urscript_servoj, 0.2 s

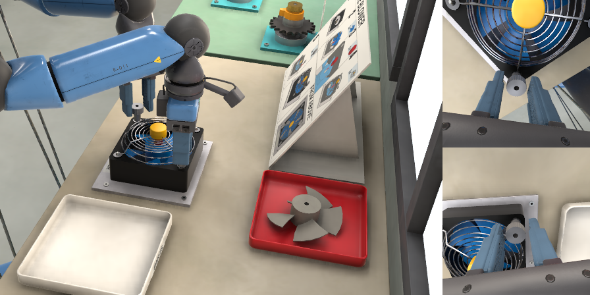R joints -20 0 104 0 -104 -156, 411 -93 95, 0 0 -100, -7 -100 0, 35. L joints -35 -11 115 0 -104 155, 315 51 95, 0 0 -100, -86 -51 0, 35. Torso joints 798. Base. Camera 435 -988 746, 4 81 -58, 100 -1 6
servoj([-0.3564, -0.0011, 1.8112, -0.0007, -1.8134, -2.7150]) # right
rq_move(159) # right
servoj([-0.6108, -0.1884, 2.0004, -0.0017, -1.8069, 2.7106]) # left
rq_move(161) # left
set_torso([0.798])
set_base([0.000, 0.000, 0.0000])

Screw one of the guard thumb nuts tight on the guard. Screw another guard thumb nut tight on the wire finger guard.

servoj([-0.3545, -0.0067, 1.8165, 0.0052, -1.8068, -2.8901]) # right
rq_move(254) # right
servoj([-0.6117, -0.1901, 2.0043, -0.0026, -1.8096, 2.8946]) # left
rq_move(255) # left
set_base([0.000, 0.000, 0.0001])
